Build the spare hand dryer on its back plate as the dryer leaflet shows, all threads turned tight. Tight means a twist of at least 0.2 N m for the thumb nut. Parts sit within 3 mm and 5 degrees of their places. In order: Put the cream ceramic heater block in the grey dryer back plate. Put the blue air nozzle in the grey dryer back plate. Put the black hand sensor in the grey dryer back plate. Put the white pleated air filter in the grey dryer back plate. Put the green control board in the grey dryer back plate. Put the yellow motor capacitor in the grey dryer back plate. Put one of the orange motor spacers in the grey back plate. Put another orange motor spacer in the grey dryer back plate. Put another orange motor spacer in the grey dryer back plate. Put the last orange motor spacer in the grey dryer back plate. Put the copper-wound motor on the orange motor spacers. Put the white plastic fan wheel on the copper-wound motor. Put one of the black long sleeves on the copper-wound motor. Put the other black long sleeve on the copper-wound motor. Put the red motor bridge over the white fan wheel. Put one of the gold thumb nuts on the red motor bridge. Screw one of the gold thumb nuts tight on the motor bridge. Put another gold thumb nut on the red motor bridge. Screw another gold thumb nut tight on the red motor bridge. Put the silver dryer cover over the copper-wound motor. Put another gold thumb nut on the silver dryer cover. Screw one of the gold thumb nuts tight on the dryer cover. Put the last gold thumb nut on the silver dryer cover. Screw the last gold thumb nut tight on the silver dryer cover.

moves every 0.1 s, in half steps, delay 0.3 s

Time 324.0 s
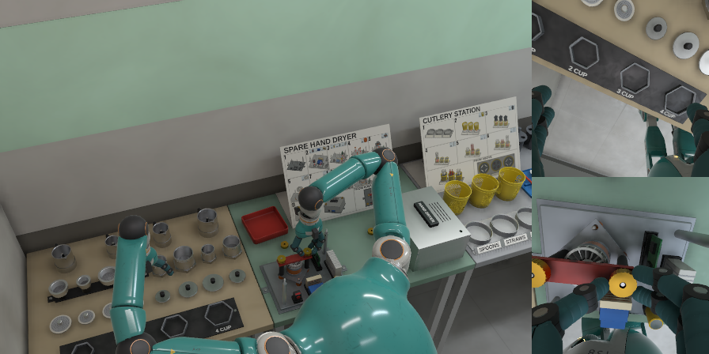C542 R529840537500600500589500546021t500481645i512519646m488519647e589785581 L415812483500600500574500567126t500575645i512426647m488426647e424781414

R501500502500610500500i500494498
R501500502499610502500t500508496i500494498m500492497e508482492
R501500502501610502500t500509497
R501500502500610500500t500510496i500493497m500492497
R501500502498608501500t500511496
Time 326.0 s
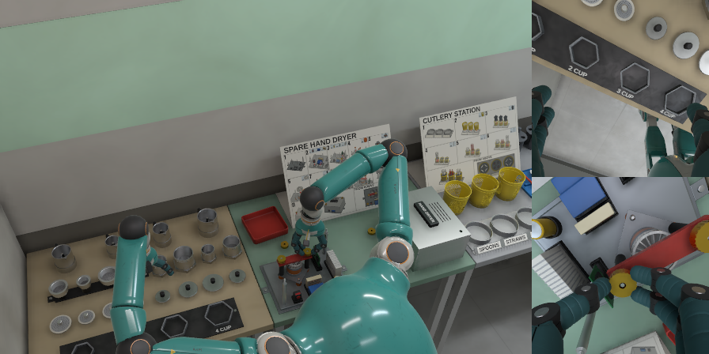C542 R530841537500600500404500527018t500483645i512517646m488517646e594772575 L415812483500600500574500567126t500575645i512426647m488426647e424781414

R498500499500610500500e496486493
R498500499498610501500
R498500499501608502500
R498500501501608502500e499484490
R498500501501600502500
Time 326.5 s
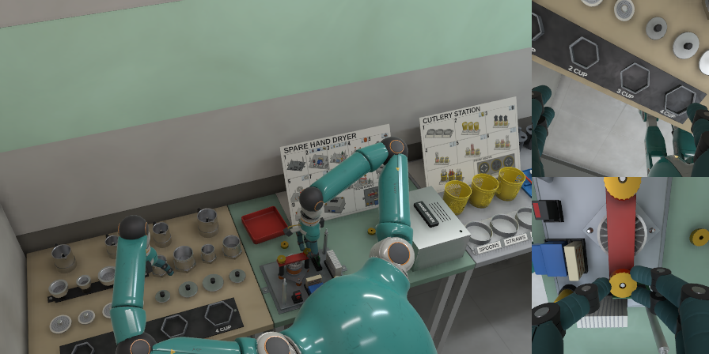C542 R530841537500600500475500597018t500483645i512518646m488517646e593769573 L415812483500600500574500567126t500575645i512426647m488426647e424781414

R498500501500564500500
hold
R500500500500504500500
hold
hold
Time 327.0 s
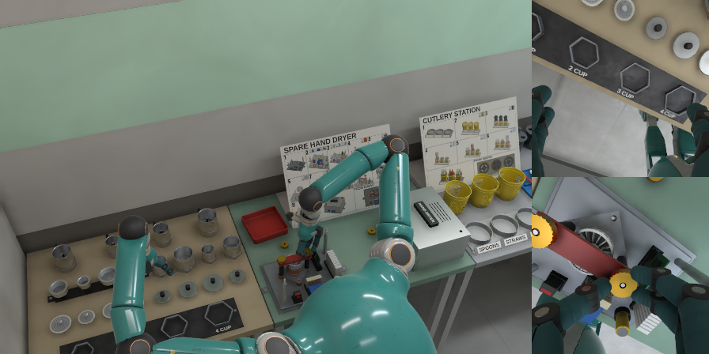C542 R530841537500600500559500581018t500483645i512518646m488518646e593765572 L415812483500600500574500567126t500575645i512426647m488426647e424781414

R500500500500494500500t500508497i500494498m500494498
R500500500500484500500t500503499i500498499m500498499
R500500500500450500500t500499500i500501500m500501500
R500500500499416498500t500498500i500502500m500502500e499506504
R500500500499402498500t500497500i500503500m500503500
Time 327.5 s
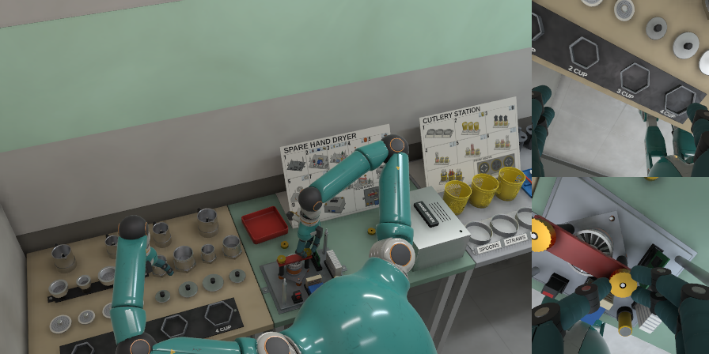C542 R530841537500600500559500581018t500483645i512518646m488518646e593765572 L415812483500600500574500567126t500575645i512426647m488426647e424781414

R502500499499398498500i500502500
R502500501500398500500i500501500
R502500501500398500500t500499500e503510505
R502500501499398498500t500498500
R501500502499396498500
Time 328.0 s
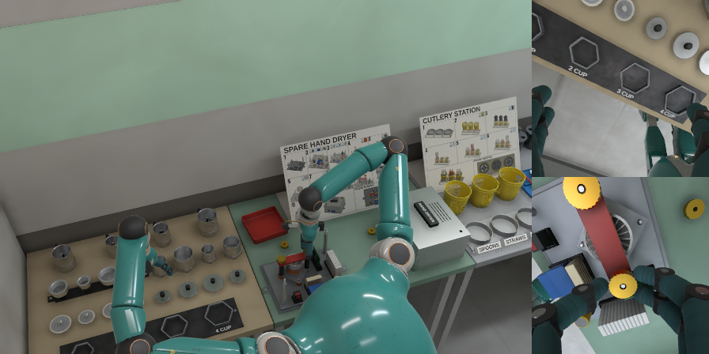C542 R530841537500600500490500599024t500479645i512521646m488521646e593768573 L415812483500600500574500567126t500575645i512426647m488426647e424781414

R501500502500396500500i500501500
R501500502500398500500e503508503
R501500502499398498500
R500500500499398498500
R500500500500398500500
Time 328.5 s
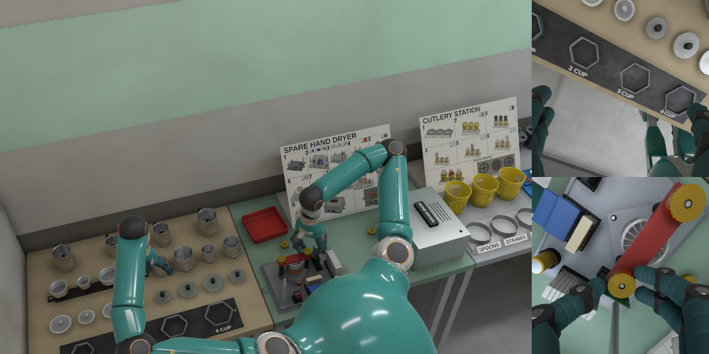C542 R530841537500600500417500555027t500477645i512521646m488521646e593772575 L415812483500600500574500567126t500575645i512426647m488426647e424781414

R499500502502396499500e499508504
R499500502501396498500
R498500501499398498500
R498500501499398498500e497508505
R501500502500398500500
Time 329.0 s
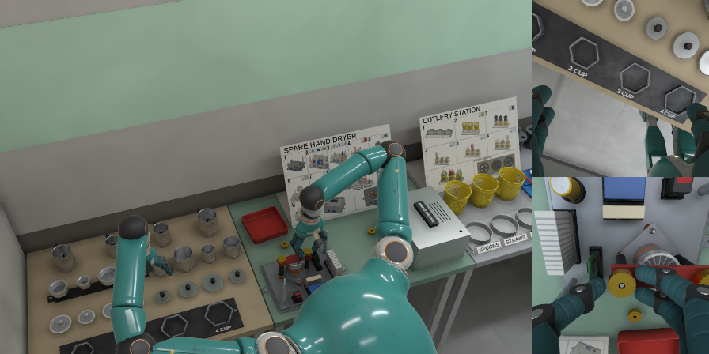C542 R530841537500600500411500454027t500477645i512522646m488521646e593775576 L415812483500600500574500567126t500575645i512426647m488426647e424781414

R500500500500398500500
R498502501500396500500e495512503
R496500501499396498500
R498500499499398498500
R499500498500398500500e494508502
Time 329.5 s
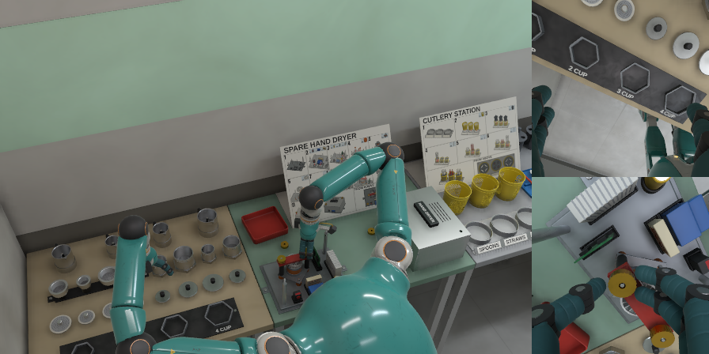C542 R530841538500600500479500402027t500477645i512522646m488521646e592778578 L415812483500600500574500567126t500575645i512426647m488426647e424781414

R500500500500398500500
R500500500500398500500
R499500498500398500500
R499500498500398500500e494508502
R499500498502396499500
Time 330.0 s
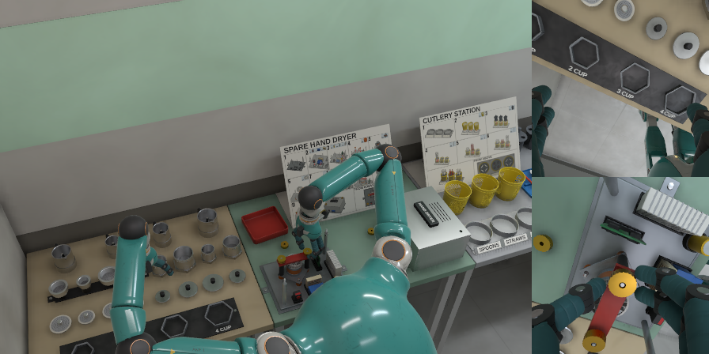C542 R529841537500600500576500435027t500477645i512522646m488521646e591781579 L415812483500600500574500567126t500575645i512426647m488426647e424781414

R499500498502398499500
R499500498499404498500e497510505
R500500500499440498500
R500500500500480500500
hold
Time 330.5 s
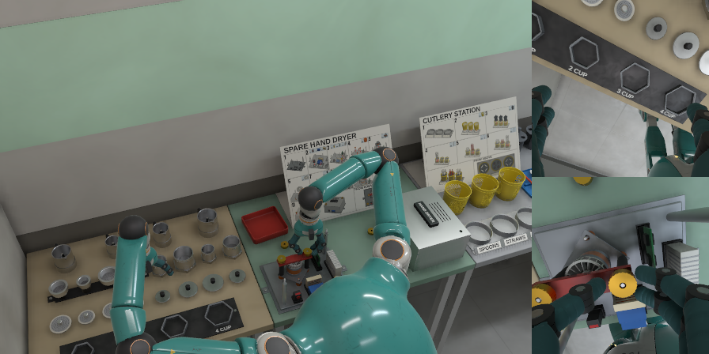C542 R529841537500600500596500526027t500477645i512522646m488521646e590785580 L415812483500600500574500567126t500575645i512426647m488426647e424781414

hold
R500500500500504500500t500504500i500495500m500496500
R500500500500510500500
R500500500500512500500t500504500m500496500
R500500500500516500500t500504500i500495500m500501500
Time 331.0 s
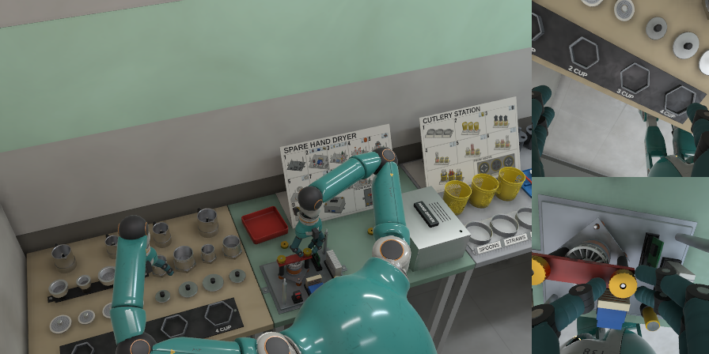C542 R529841537500600500586500551027t500477645i512522646m488521646e589785581 L415812483500600500574500567126t500575645i512426647m488426647e424781414

R500500500500552500500t500501500i500499500m500499500
R501500502500590500500t500505498i500496498m500495498
R501500502501604502500t500507497i500494498m500492498e507484494
R501500502501608502500i500496498m500494498
R502500499501610502500i500495498m500494498
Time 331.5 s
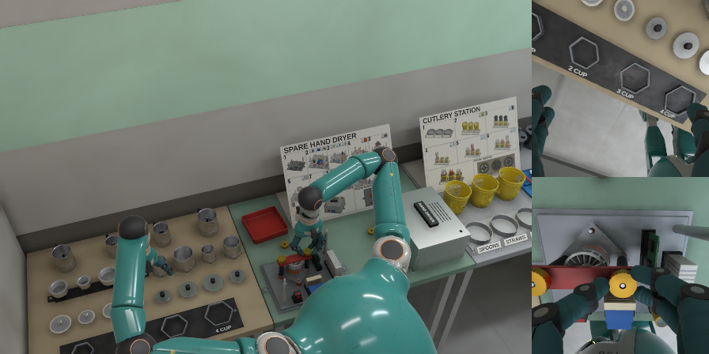C542 R529841537500600500593500538021t500481645i512518647m488520647e589785580 L415812483500600500574500567126t500575645i512426647m488426647e424781414

R502500499500610500500t500507497m500494498e503486495
R502500499498610501500t500509497i500494498m500493498
R500500500501608502500t500510496m500492498
R502500499501608502500i500493498e507486494
R502500499500610500500t500508497i500495499m500494498
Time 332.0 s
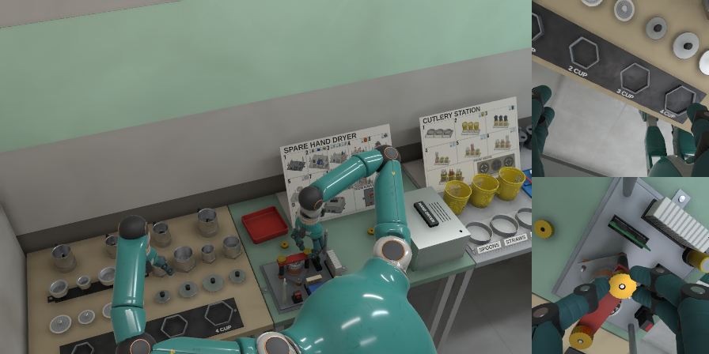C542 R530841538500600500582500442019t500482645i512517646m488518646e591781579 L415812483500600500574500567126t500575645i512426647m488426647e424781414

R502500499500610500500t500510497i500494499m500493498
R500500500501608502500t500510496i500494498m500492497e504484493
R501500498501610502500
R501500498500610500500t500508497i500495498m500493498
R500500500500610500500t500510496i500494498
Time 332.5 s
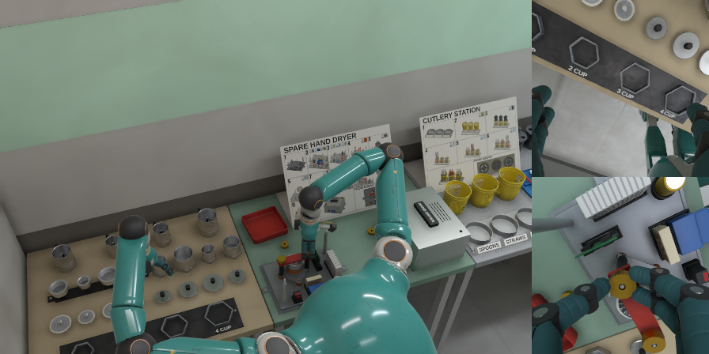C542 R530841538501600500482500402018t500482645i512516646m488518646e592778578 L415812483500600500574500567126t500575645i512426647m488426647e424781414

R499500498501610502500m500492498e502484493
R499500498501608502500
R499500498501608502500
R499500498500610500500e500486494
R499500498498610501500
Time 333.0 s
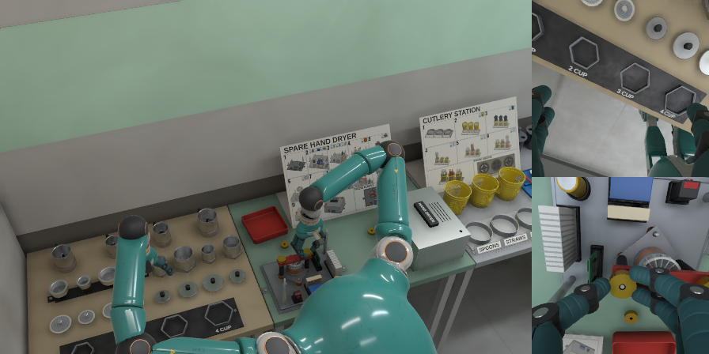C542 R530841537501600500406501466018t500482645i512516646m488518646e593774576 L415812483500600500574500567126t500575645i512426647m488426647e424781414

R499500498501610502500
R500500500501610502500e500486492
R498500501500608500500
R498500501500608500500t500508497i500494498m500492497
R500500500501610502500t500510497i500493498e502484491
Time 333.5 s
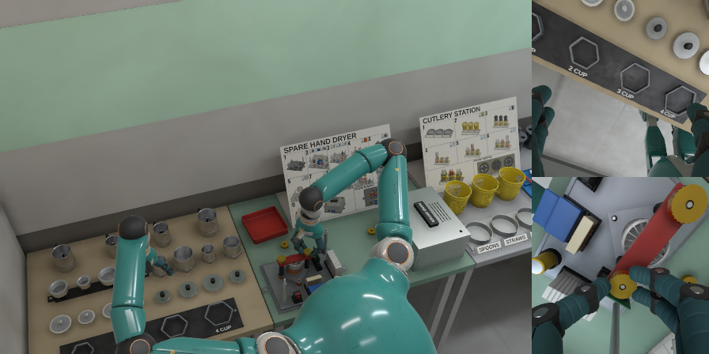C542 R530841537500600500417501555018t500482645i512516646m488518646e593771575 L415812483500600500574500567126t500575645i512426647m488426647e424781414

R500500500501610502500
R500500500500610500500t500509497i500494498
R500500500500600500500t500510496e500486492
R500500500500562500500
R500500500500522500500
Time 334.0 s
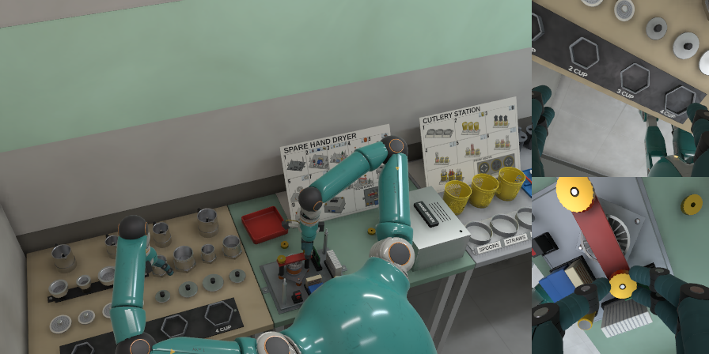C542 R530841537500600500505500600018t500482645i512516646m488518646e593767573 L415812483500600500574500567126t500575645i512426647m488426647e424781414

Rt500508497
Rt500507497i500495498m500493498
Rt500505499i500497499m500496499
R502500499500496500500t500502500i500499500m500499500
R502500499500484500500t500499500i500501500m500501500
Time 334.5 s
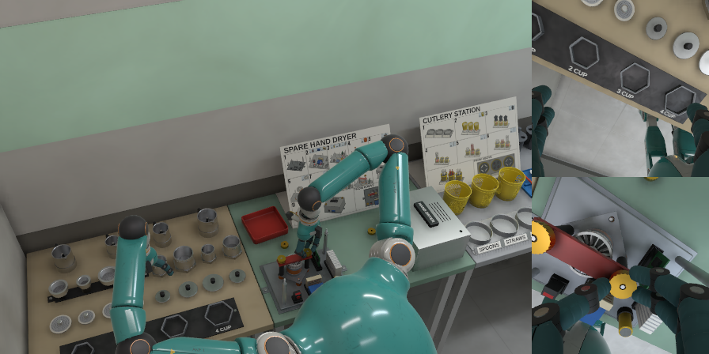C542 R529841537501600500560500580018t500482645i512516646m488518646e593765572 L415812483500600500574500567126t500575645i512426647m488426647e424781414

R502500499500448500500t500498500i500502500m500502500
R502500499500412500500t500498500i500503500m500503500
R502500499500396500500e502512506
R502500499499392498500m500501500
R500500500499392498500i500501500
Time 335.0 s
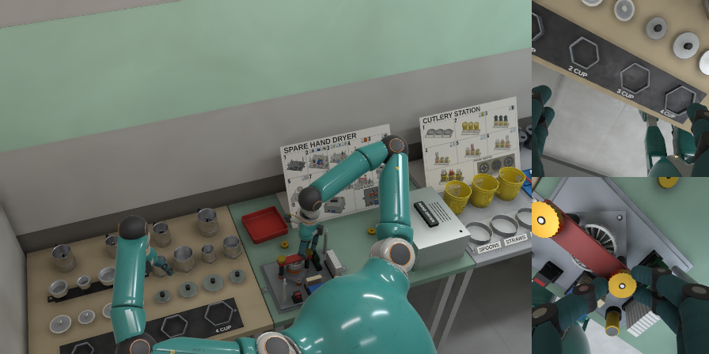C542 R530841537500600500536500593022t500480645i512519647m488520647e593766572 L415812483500600500574500567126t500575645i512426647m488426647e424781414

R500500500498394501500t500499500i500501500e503510505
R501500502500394500500t500498500i500501500
R502500501499392498500i500501500
R501500502499392498500m500501500
R501500502500394500500e501510504
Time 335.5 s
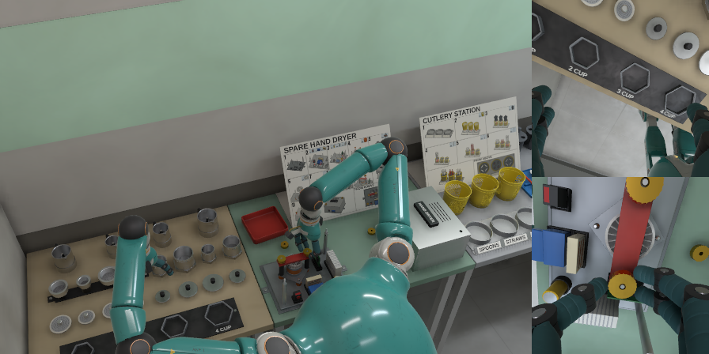C542 R530841537500600500439500579025t500479645i512521647m488521647e593770574 L415812483500600500574500567126t500575645i512426647m488426647e424781414

R501500502500392500500
R501500502499392498500
R499500502499392498500e497508505
R498500501499392498500
R498500501500392500500
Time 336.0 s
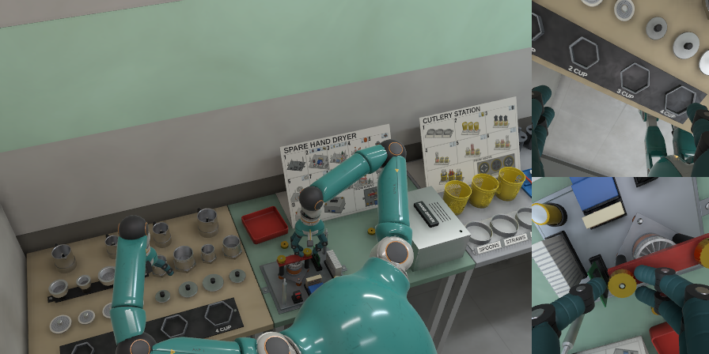C542 R530841537500600500401500489027t500477645i512522647m488522647e593773576 L415812483500600500574500567126t500575645i512426647m488426647e424781414

R500502500500392500500
R501500502500392500500e497512503
R498500501499394498500
R498500501499392498500e495508503
R498502501500392500500
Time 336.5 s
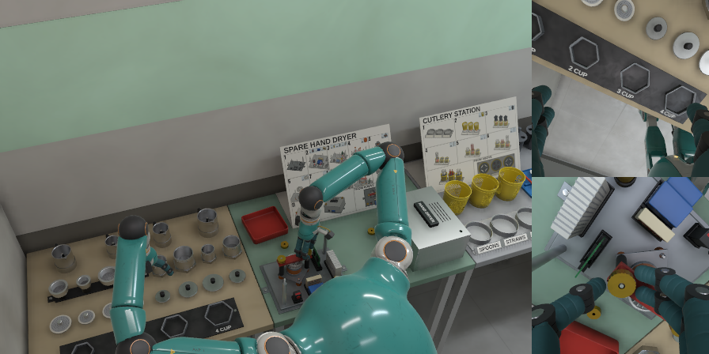C542 R530841537501600500458500409027t500477645i512522647m488522647e592777578 L415812483500600500574500567126t500575645i512426647m488426647e424781414

R498500501500392500500
R499500498500392500500e495512503
R499500498500392500500
R499500498500394500500
R499500498500392500500e494508502
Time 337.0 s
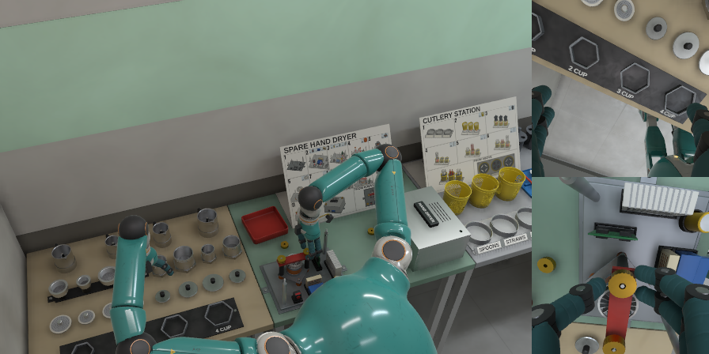C542 R530841538500600500555500417027t500477645i512522647m488522647e591781579 L415812483500600500574500567126t500575645i512426647m488426647e424781414

R499500498502392499500
R499500498502394499500
R499502498499400498500
R500500500499438498500e498502501
R500500500500478500500
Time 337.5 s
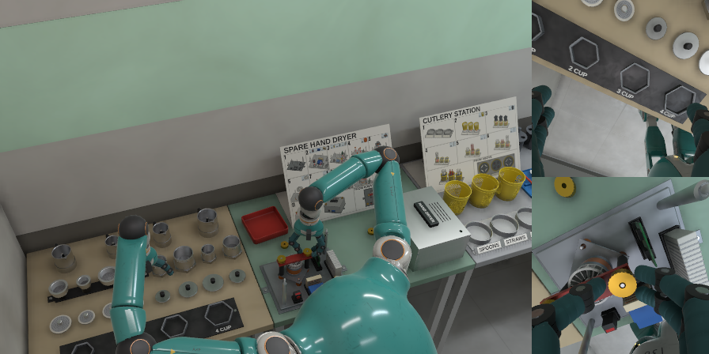C542 R529841537500600500600500504027t500477645i512522647m488522647e590783580 L415812483500600500574500567126t500575645i512426647m488426647e424781414

hold
hold
R500500500500504500500t500504500i500496500m500496500
R500500500500508500500t500505500i500495500m500495500
R500500500500510500500t500505500i500495500m500495500
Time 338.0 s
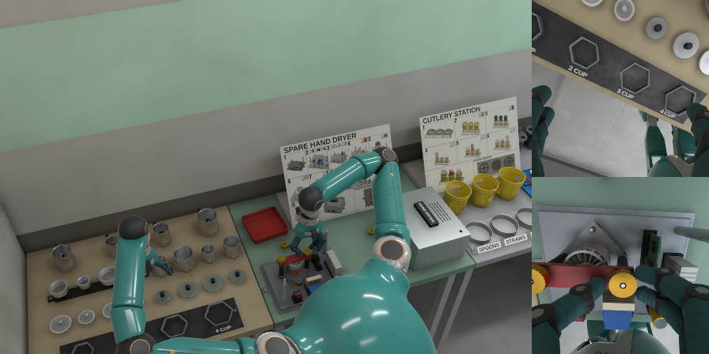C542 R529841537500600500591500541027t500477645i512522647m488522647e590785580 L415812483500600500574500567126t500575645i512426647m488426647e424781414

R500500500500518500500t500505500i500500499m500495500
R500500500500552500500t500506498i500495498m500496498
R501500502500588500500t500518492i500485495m500486495
R501500502501604502500t500524488i500480493m500481492
R501500502501608502500e509484495
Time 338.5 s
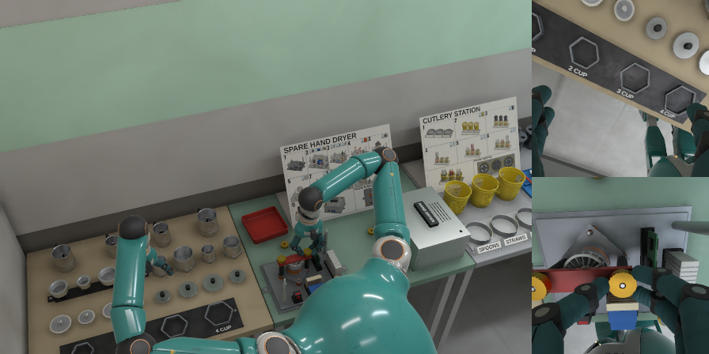C542 R529841537500600500596500527020t500482646i512519647m488518647e590785580 L415812483500600500574500567126t500575645i512426647m488426647e424781414

R501498502499608502500t500526486i500479491m500480491
R501498502498608501500t500528484i500477490m500478490
R502500501500608500500i500478490m500479490e505484495
R502498501500606500500i500477490m500478490
R502498499501606502500t500531482i500475488m500476488
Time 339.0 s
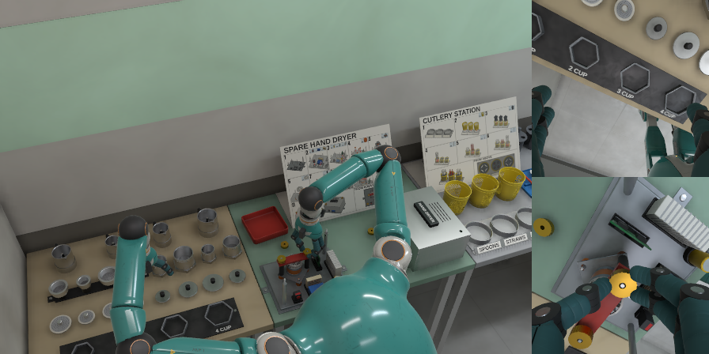C542 R529841537500600500576500434016t500483645i512517646m488516646e591782579 L415812483500600500574500567126t500575645i512426647m488426647e424782414

R502498499501608502500
R502498499501608502500t500528484i500477490m500478490e504484493
R502498499500608500500t500531482i500475489m500476489
R502498499500608500500
R501498498501608502500e504482493
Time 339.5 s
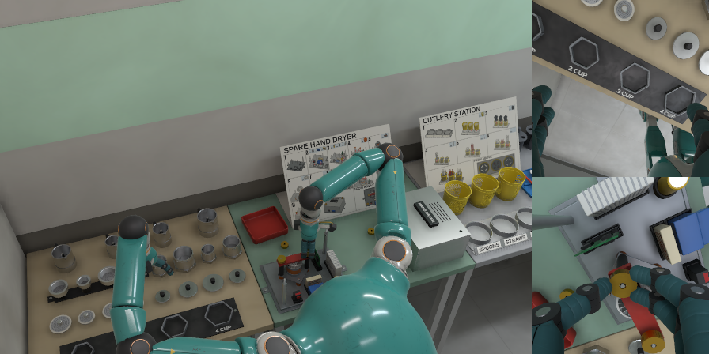C542 R530841538500600500484500401015t500484645i512517646m488516646e592779578 L415812483500600500574500567126t500575645i512426647m488426647e424781414

R501498498501608502500t500528484i500477490m500478490
R501498498501608502500t500523488i500481492m500482492
R499498498500606500500t500522489i500482493m500483493
R499498498500606500500e500484494
R499498498501608502500
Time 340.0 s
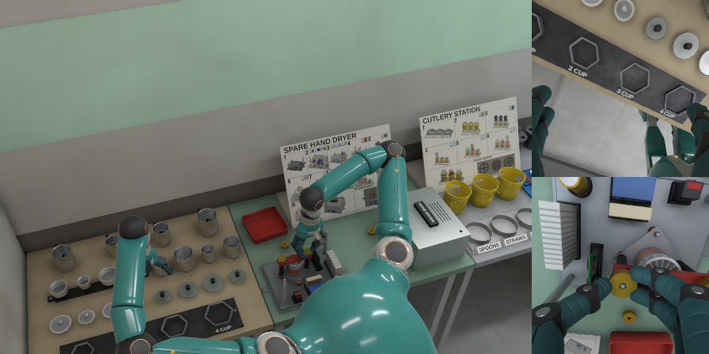C542 R530841538500600500407500463016t500484645i512517646m488516646e593775576 L415812483500600500574500567126t500575645i512426647m488426647e424781414

R499498498501602502500
R499498498500562500500t500524488i500481493m500482493
R499498498500522500500t500527486i500479491m500479491
Rt500530483i500476489m500476489
R500498500t500531482i500475489m500475488
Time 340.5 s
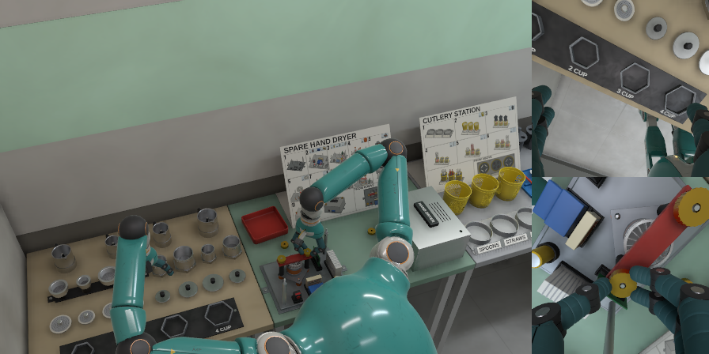C542 R530841537500600500416500554016t500483645i512517646m488516646e593772575 L415812483500600500574500567126t500575645i512426647m488426647e424781414

R500498500500506500500
R498498499500528500500
R498498499500548500500e498488494
R499498498500536500500
R500498500500514500500
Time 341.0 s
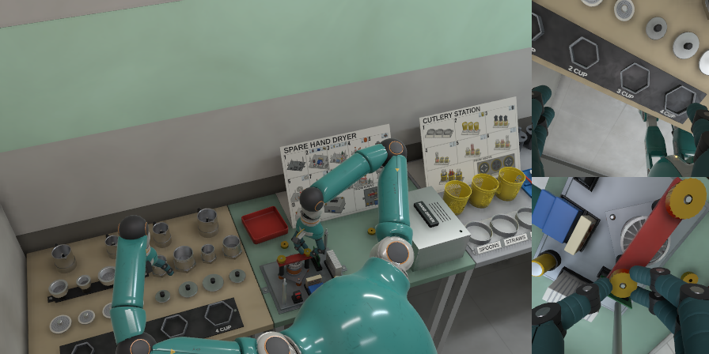C542 R531841537500600500419500558015t500484645i512517646m488516646e593772575 L415812483500600500574500567126t500575645i512426647m488426647e424781414

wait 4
R498496501
hold
hold
R498496501500526500500
R498496499500546500500
R498496501500532500500
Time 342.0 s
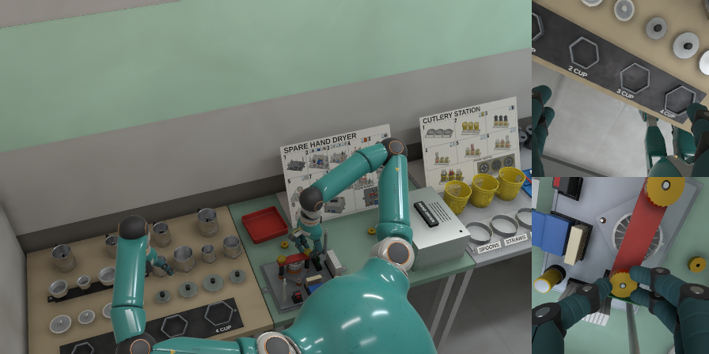C542 R530841537500600500434500575015t500484645i512517646m488516646e593770574 L415812483500600500574500567126t500575645i512426647m488426647e424781414

R500496500500512500500
hold
hold
Rt500524488i500481492m500482492
Rt500508497i500493498m500494498
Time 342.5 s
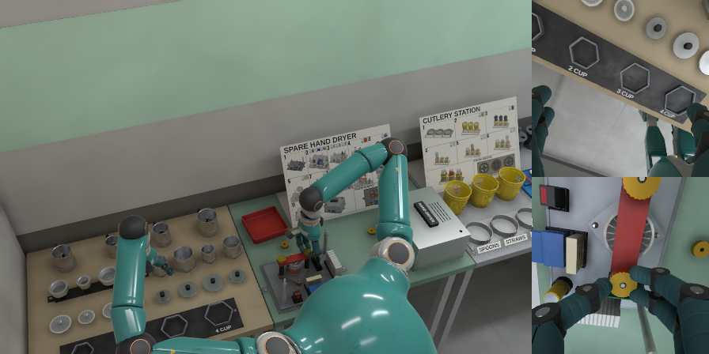C542 R530841537501600500451500587015t500484644i512517646m488516646e593770574 L415812483500600500574500567126t500575645i512426647m488426647e424781414

R498496501t500499500i500501500m500501500
Rt500498500i500502500m500502500
Rt500498500i500503500m500503500
Rt500497500i500504500m500503500
Rt500489500i500511500m500512500
Rt500489500m500510500
Rt500492500i500507500
